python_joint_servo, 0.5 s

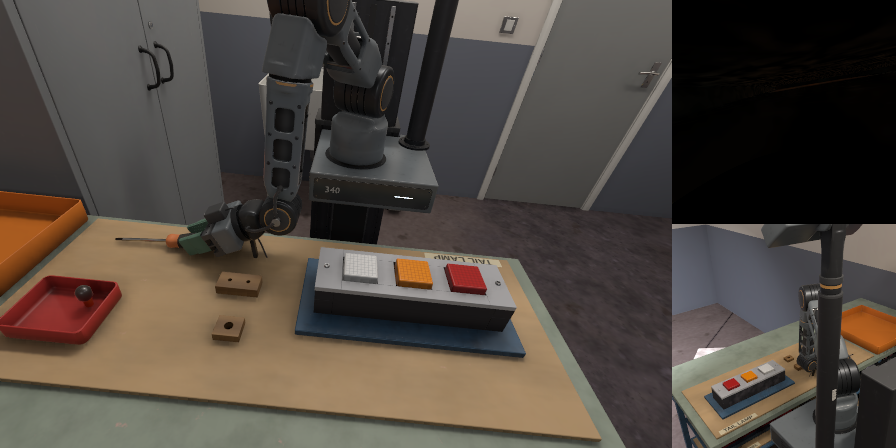R joints 23 49 124 -113 62 -8, 379 -303 31, 5 -90 -43, 100 6 0, 32. Torso joints 559. Base. Camera 880 -28 461, -81 0 -58, -7 99 8
arm.servo_j([0.406, 0.855, 2.161, -1.977, 1.076, -0.131])
arm.gripper.move(0.032)
torso.move(0.559)
base.move(0.000, 0.000, 0.000)

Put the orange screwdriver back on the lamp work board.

arm.servo_j([0.406, 0.856, 2.161, -1.977, 1.077, -0.131])
arm.gripper.move(0.060)
